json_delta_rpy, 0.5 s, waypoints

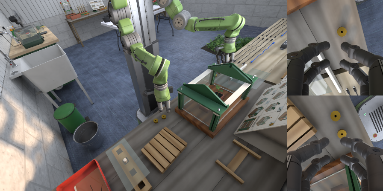R 396 -270 121, 0 1 -100, -84 54 1, 18, tips 18 -17 146, 18 17 147, -18 16 147, -18 -17 147. L 402 286 118, 0 -1 -100, -91 41 0, 18, tips 18 17 146, 18 -17 147, -18 -17 147, -18 17 147. Base. Camera 751 -569 661, -64 36 -68, 61 77 -17

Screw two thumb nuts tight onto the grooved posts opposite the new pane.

{"right": {"position": {"x": -30.4, "y": -40.8, "z": -76.0}, "rotation": {"roll": -0.3, "pitch": 0.0, "yaw": 15.3}, "thumb": {"thumb_x": 0.0, "thumb_y": 0.4, "thumb_z": 0.6}, "index": {"index_x": 0.0, "index_y": 0.3, "index_z": 0.3}, "middle": {"middle_x": 0.0, "middle_y": 0.3, "middle_z": 0.1}, "ring": {"ring_x": 0.0, "ring_y": 0.2, "ring_z": 0.7}}, "left": {"position": {"x": -28.6, "y": 46.5, "z": -73.5}, "rotation": {"roll": 0.7, "pitch": 0.0, "yaw": 16.8}, "thumb": {"thumb_x": 0.0, "thumb_y": 0.1, "thumb_z": 0.0}, "index": {"index_x": 0.0, "index_y": -0.4, "index_z": 0.5}, "middle": {"middle_x": 0.0, "middle_y": -0.4, "middle_z": 0.4}, "ring": {"ring_x": 0.0, "ring_y": -0.2, "ring_z": 0.2}}, "base": {"forward": 0.0, "left": 0.1, "turn_left": 0.0}}
